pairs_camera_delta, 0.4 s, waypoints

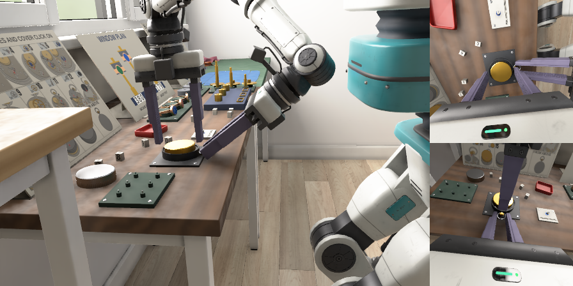R -11 11 790, -74 59 33, 16 -31 94, 24. L -73 -13 793, 10 95 30, 98 -5 -19, 74. Base. Camera 272, -6 -95 -31

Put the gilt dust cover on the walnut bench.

R: position x=+0 y=+0 z=+0 rotation rx=-0.1 ry=+0.0 rz=+0.0 grip=-10 | L: position x=+1 y=+11 z=+4 rotation rx=+0.1 ry=-0.2 rz=-0.1 grip=-21 | base forward=+0 left=+0 turn_left=+0.0
